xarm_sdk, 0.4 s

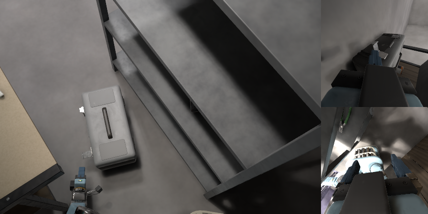R 424 -202 839, 0 0 -100, 0 -100 0, 94. L 357 697 141, 81 25 -54, 56 -2 83, 0. Camera 163 320 1743, 34 3 -94, 17 -98 3
right.set_servo_cartesian([424.2, -201.9, 838.9, -180.0, 0.1, 0.0])
right.set_gripper_position(850)
left.set_servo_cartesian([356.7, 697.4, 140.5, 123.0, -9.1, 101.2])
left.set_gripper_position(0)

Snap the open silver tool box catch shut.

right.set_servo_cartesian([424.3, -202.1, 838.8, -180.0, 0.0, 0.0])
left.set_servo_cartesian([403.1, 703.9, 73.8, 123.0, -9.1, 101.2])
